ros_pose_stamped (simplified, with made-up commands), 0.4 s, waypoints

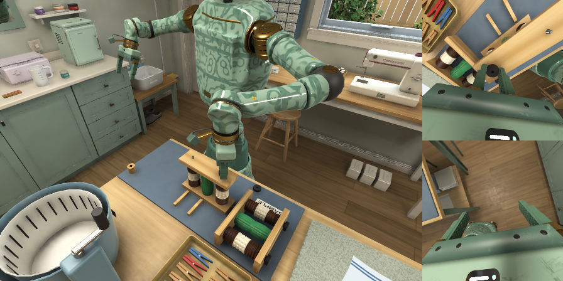R 434 -270 220, 43 8 -90, 19 -98 0, 110. L 419 465 164, 0 0 -100, -57 -82 0, 26. Base. Camera 728 828 650, -46 -64 -62, -81 59 0
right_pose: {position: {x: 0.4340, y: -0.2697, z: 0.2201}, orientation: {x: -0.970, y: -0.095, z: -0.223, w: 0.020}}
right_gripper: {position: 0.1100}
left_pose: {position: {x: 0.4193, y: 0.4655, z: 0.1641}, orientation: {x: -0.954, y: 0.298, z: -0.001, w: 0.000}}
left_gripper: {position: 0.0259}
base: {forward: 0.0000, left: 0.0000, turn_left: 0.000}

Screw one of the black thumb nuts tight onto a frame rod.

right_pose: {position: {x: 0.4344, y: -0.2699, z: 0.2197}, orientation: {x: -0.970, y: -0.095, z: -0.223, w: 0.020}}
left_pose: {position: {x: 0.4186, y: 0.4660, z: 0.1647}, orientation: {x: -0.960, y: 0.278, z: -0.001, w: 0.000}}
left_gripper: {position: 0.0369}
